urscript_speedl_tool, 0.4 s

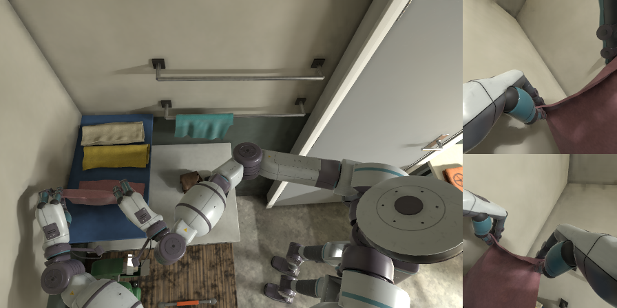R -286 862 331, -57 44 70, -27 -90 34, 0, tips 22 48 154, 30 65 155, 5 61 154. L -477 862 311, -37 45 81, 19 90 -41, 0, tips 21 -46 154, 31 -64 155, 6 -59 154. Base. Camera 2227, 7 87 48, 100 -8 0

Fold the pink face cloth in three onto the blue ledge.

speedl(in_tool([0.002, -0.006, -0.001, 0.01, 0.00, 0.01]), a=5) # right
rq_move(255) # right
set_thumb([0.000, 0.000, 0.000]) # right
set_index([0.000, 0.000, 0.000]) # right
set_middle([0.000, 0.000, 0.000]) # right
speedl(in_tool([-0.001, 0.006, -0.001, -0.01, 0.00, 0.00]), a=5) # left
rq_move(254) # left
set_thumb([0.000, 0.000, 0.000]) # left
set_index([0.000, 0.000, 0.000]) # left
set_middle([0.000, 0.000, 0.000]) # left
set_base([0.000, 0.000, 0.000])
